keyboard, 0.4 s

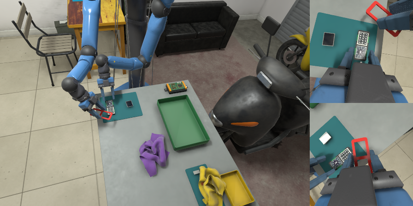R -232 844 588, 56 82 -13, -24 0 -97, 50. L -210 865 716, 17 79 -58, -96 0 -28, 47. Base. Camera 1741, 7 78 62, 100 -8 0

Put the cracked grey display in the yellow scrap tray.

R> x10 L> d1 f19 s9
